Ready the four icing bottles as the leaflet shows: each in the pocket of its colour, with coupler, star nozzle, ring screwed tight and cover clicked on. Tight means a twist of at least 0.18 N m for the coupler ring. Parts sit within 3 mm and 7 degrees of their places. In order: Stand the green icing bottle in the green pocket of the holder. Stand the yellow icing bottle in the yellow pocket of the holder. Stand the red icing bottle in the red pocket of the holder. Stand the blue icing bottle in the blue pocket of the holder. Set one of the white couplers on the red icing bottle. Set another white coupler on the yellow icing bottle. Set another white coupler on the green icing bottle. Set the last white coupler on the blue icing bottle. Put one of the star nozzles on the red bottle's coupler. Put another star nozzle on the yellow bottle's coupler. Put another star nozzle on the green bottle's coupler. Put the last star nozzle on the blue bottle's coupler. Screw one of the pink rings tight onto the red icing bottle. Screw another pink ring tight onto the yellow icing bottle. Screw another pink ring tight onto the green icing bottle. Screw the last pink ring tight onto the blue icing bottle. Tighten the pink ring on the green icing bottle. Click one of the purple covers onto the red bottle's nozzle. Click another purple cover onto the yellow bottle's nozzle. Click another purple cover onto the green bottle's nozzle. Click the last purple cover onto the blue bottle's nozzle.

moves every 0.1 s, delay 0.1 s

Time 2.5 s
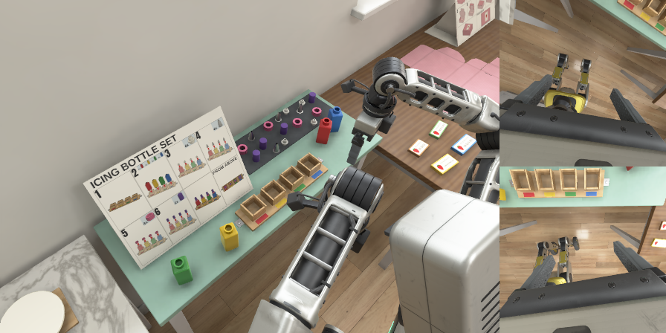C552 R571664395500600500558500582110e637633378 L539658320500600500558500582110e504617259

hold
R500497500 L500497500
R500490500e500491500 L500490500e500491500
R500482500e500482500 L500482500e500482500
R500477500e500477500 L500477500e500478500
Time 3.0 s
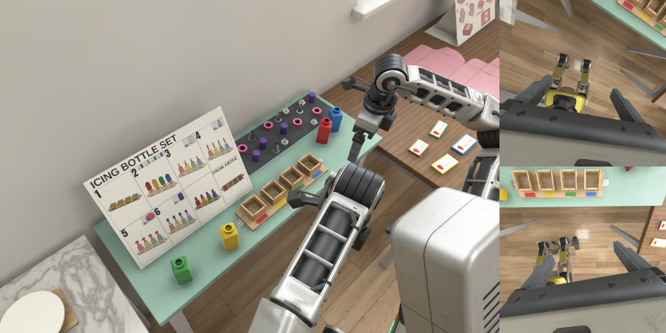C552 R571661395500600500558500582110e637632378 L539655320500600499558500582110e504616259

R500476500e499477499 L500476500e501478500
R500478500e500478500 L500478500e501479500
R500484500e501482501 L500484500e499480500
R500493500e502490502 L500493500e498488500
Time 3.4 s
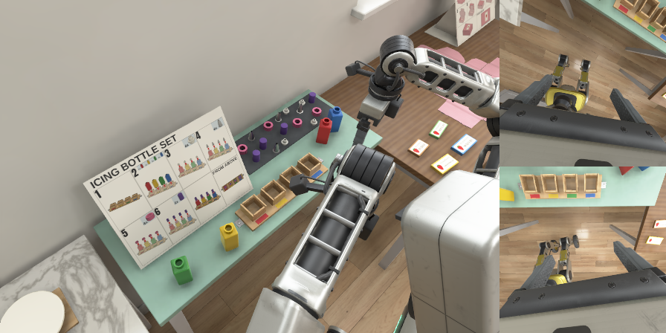C552 R571651395500600500558500582110e637622378 L539645320500600500558500582110e504606259

hold
hold
R500499500 L500499500
hold
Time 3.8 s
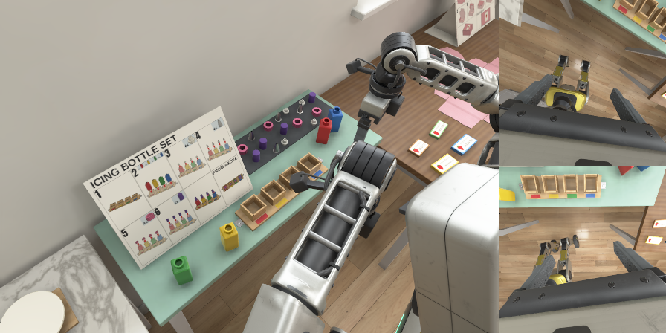C552 R571651395500600500558500582110e637620378 L539644320500600500558500582110e504603259

hold
hold
R502500501500501500500
R506501502501502500500
R509502504502503499500e507500496
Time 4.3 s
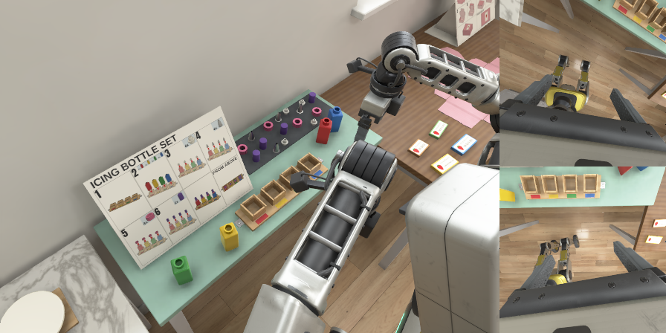C552 R572650395500600500559500581110e637620378 L539644320500600500558500582110e504603259

R511502505502504499500e508498494
R514503505502505499500e510500494
R517504506502505499500e513502494
R519505507502506499500e514503493
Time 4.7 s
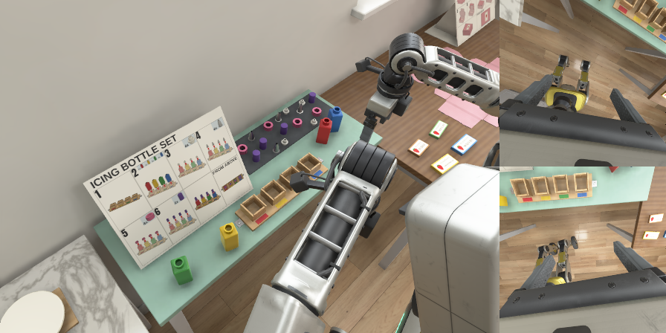C552 R577652397501600503564497577110e641620376 L539644320500600500558500582110e504603259

R521507507503507499500e515504492
R523509506502508499500e517506492
R524510506502508499500e517507492
R524512506502508499500e517508492
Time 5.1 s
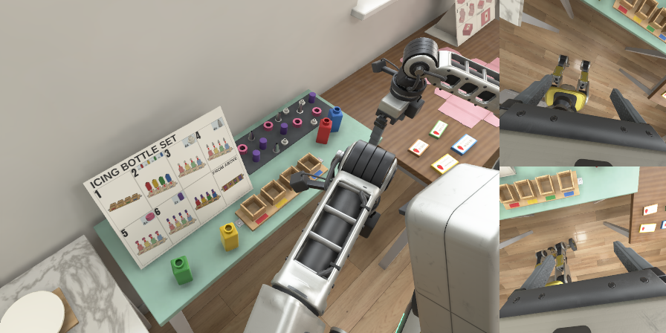C552 R586655400503600506572494570110e648622373 L539644320500600500558500582110e504603259

R524514505501508499500e517510492
R524516503500507499500e517512492
R523518501500506499500e517514492
R521520500500506499500e516516493
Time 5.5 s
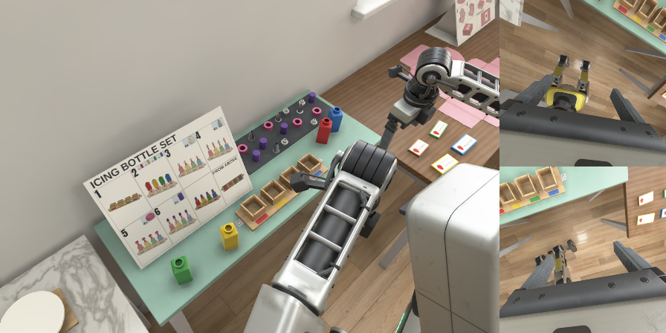C552 R597662402504600507579492561110e656627370 L539644320500600500558500582110e504603259

R518521499499506500500e515518495
R515522498498505500500e513519496
R512523497498504500500e511519497
R509524496499503501500e510520497
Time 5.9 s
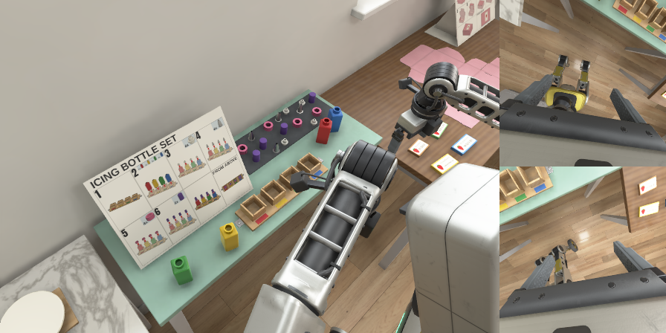C552 R604671402505600505583493555110e663635367 L539644320500600500558500582110e504603259

R506523494499502501500e509521498
R503522493498501501500e506521500
R500521494498500501500e504519501
R498520494498499501500e502517502
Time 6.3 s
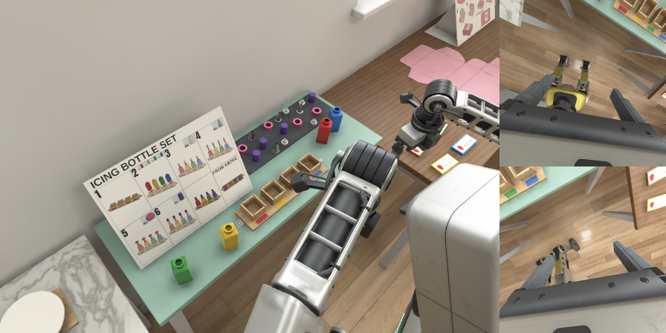C552 R606681399503600503585496553110e667644366 L539644320500600500558500582110e504603259

R497518493e502517502
R496516493499499501500e501516502
R495514493499499501500e501516502
R495512494499498501500e500512502
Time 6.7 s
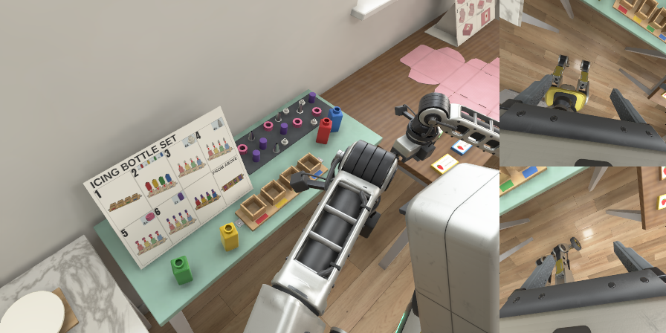C552 R605689396501600501584498554110e668651367 L539644320500600500558500582110e504603259

R495510495e500510502
R495508495e500508502
R496507496500499501500e498507502
R497505498e499505501
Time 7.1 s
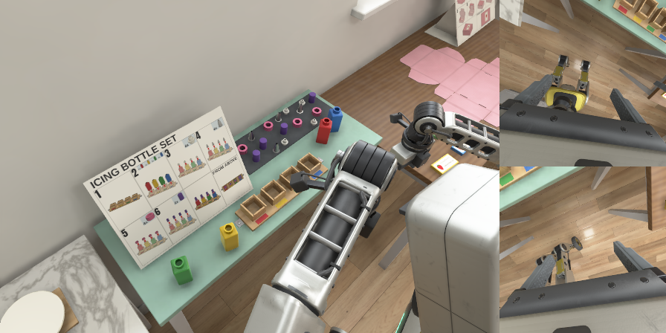C552 R603693394501600500583499555110e668656368 L539644320500600500558500582110e504603259

R498503498500499500500e500503501
hold
hold
hold
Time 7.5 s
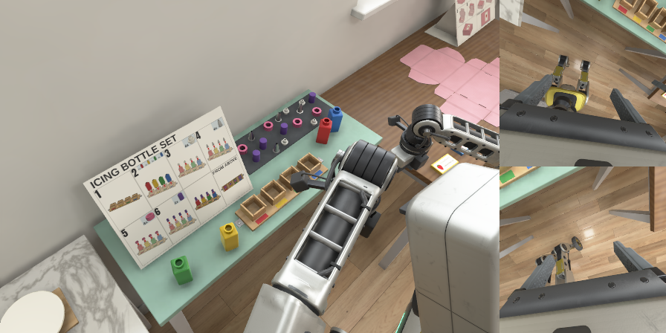C552 R602694393500600501582500557110e667657368 L539644320500600500558500582110e504603259

hold
B500500498
B500500490
B499500478
R501500500 B498500465
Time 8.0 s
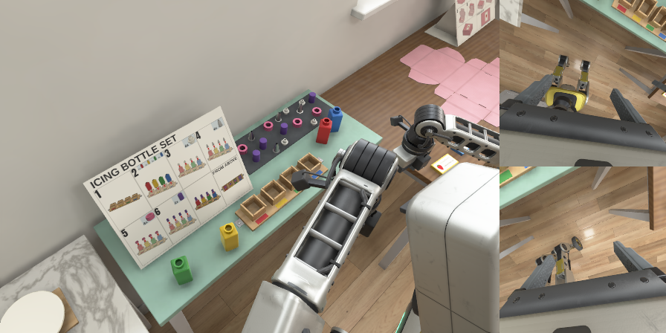C552 R604694393500600500584499555110e668657367 L540644321500600500559500580110e504603260

B498500454
R501500500 B498500445
B498500437
R501500500 B497500430
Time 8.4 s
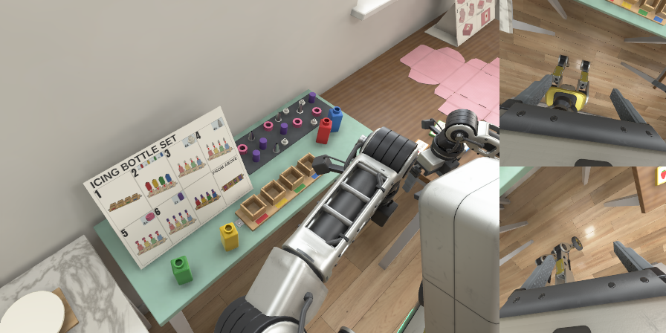C552 R623694389500600500591500542110e681657355 L549644326500600499570500571110e504603270

L501500500 B497500426
B497500423
B497501423
B497501424
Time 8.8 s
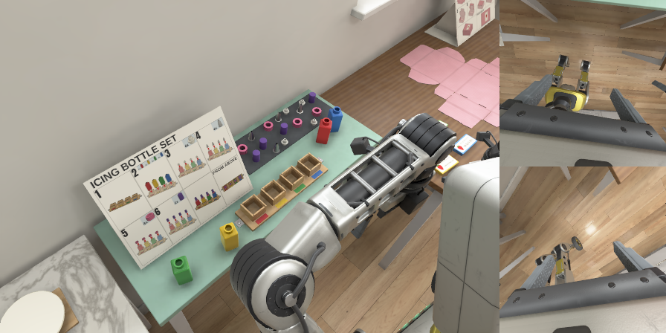C552 R651694377500600500598500520110e699657331 L564644333500600499585500553110e507603288

B497500428
B498500434
B498500442
B498500451
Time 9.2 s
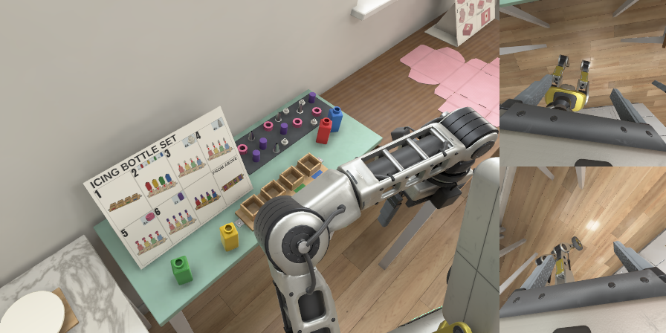C552 R673694360500600500600500500110e711657305 L579644335500600499594500534110e514603304

R499500500 B498500461
B499500472
B499500484
R499500501 L499500501 B502500493
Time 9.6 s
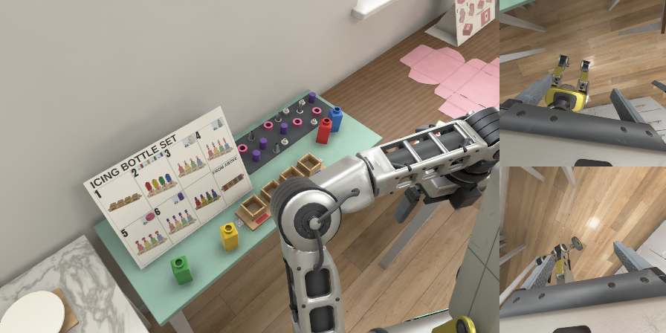C552 R682694350500600500599500489110e715657289 L586644335500600499597500524110e519603312

R499500501 L499500500 B511500491
B524500481
R500501502 B536499469
B547498459
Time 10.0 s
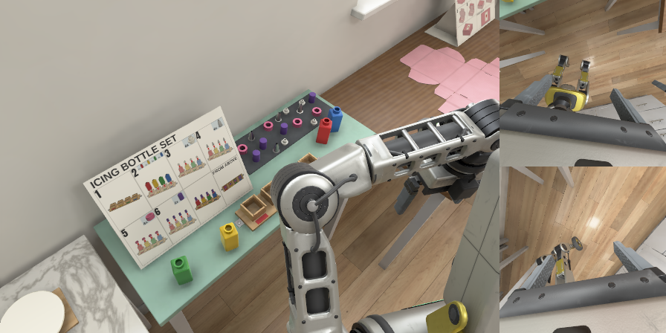C552 R684694352500600500599500485110e714657289 L588644342500600500598500520110e520603319

R501500500 L501500501 B555497451
B561497446
B563497444
B563497445
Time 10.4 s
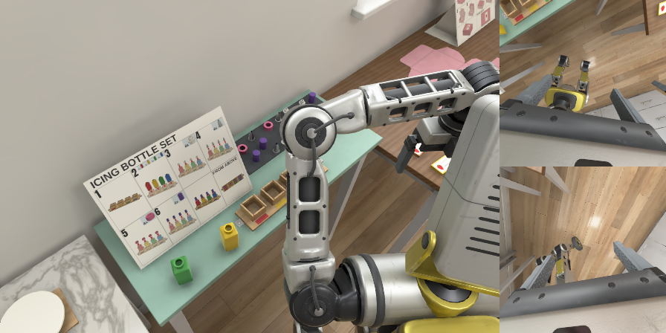C552 R692694361501600500595500470110e713657294 L595644366500600500600500505110e524603351

B560497447
B554497452
B545498459
B535499469
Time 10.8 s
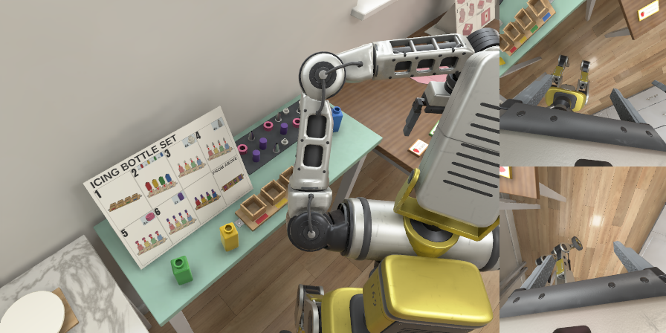C552 R702694370500600500590500456110e711657300 L607644389500600499599500490110e535603386

B524500479
B511500490
R499500500 L499500499 B502500502
B500500513
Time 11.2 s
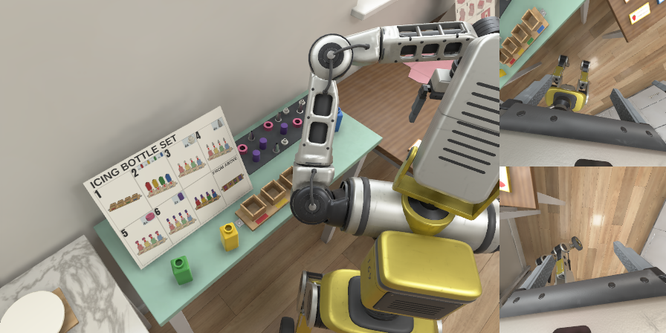C552 R705694372500600500587500451110e711657302 L611644396500600499599500484110e541603401

B502500523
B504500532
B506500542
R500500500 B507500551
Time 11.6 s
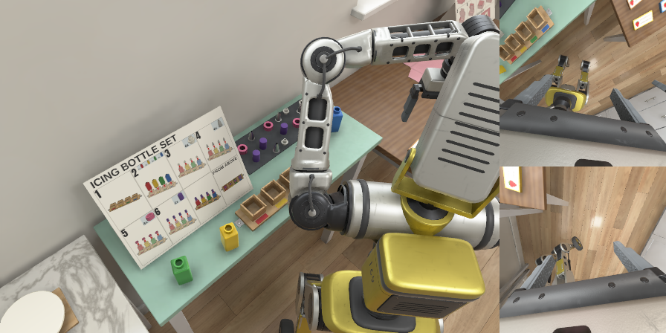C552 R702694382500600500591500458110e713657311 L606644398500600499600500492110e536603398

R500500501 L499500500 B508500558
B508501565
R499500501500499501500 B508501571
L499500500 B509501575
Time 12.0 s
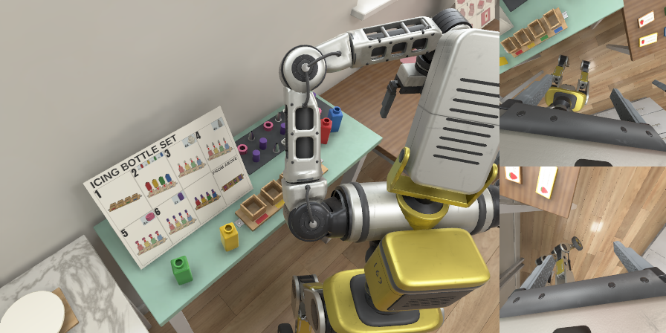C552 R690694406500600500597500475110e715657336 L593644404500600499599500511110e525603392

R500500500500500500500 B510500578
B510500580
B509501581
B509501580
